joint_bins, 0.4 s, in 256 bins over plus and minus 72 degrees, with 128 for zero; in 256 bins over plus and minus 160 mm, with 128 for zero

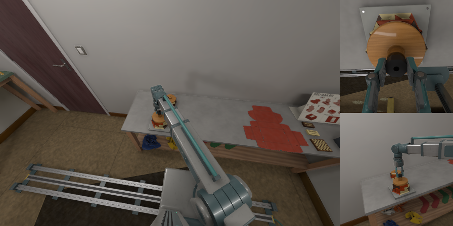R joints -33 88 84 84 0 -88 -147, 578 341 161, 0 0 -100, 0 -100 0, 35. Torso joints 552. Base. Camera 28 180 899, 60 8 -80, 14 -99 0

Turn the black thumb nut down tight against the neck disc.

128 128 128 128 128 128 199 0 128 128 128 128
